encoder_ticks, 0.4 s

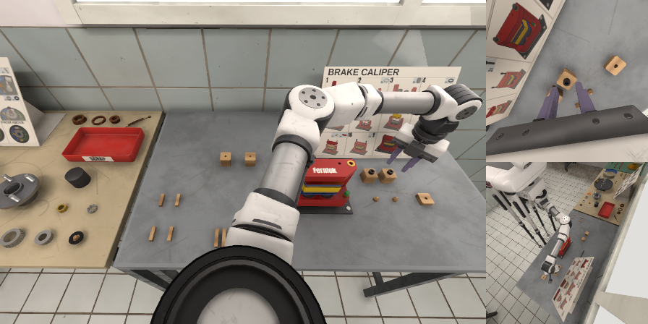R joints 18 95 97 71 83 86 -41, 622 -499 83, 0 0 -100, -73 -69 0, 33. Torso joints 670. Base. Head -3 52. Camera 245 -4 604, 62 -3 -79, -5 -100 0
2248,3132,3146,2851,2992,3024,1580,33,670,0,0,2048,2015,2639

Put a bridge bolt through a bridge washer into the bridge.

2251,3103,3169,2847,3010,2992,1506,33,670,0,0,2048,2015,2639
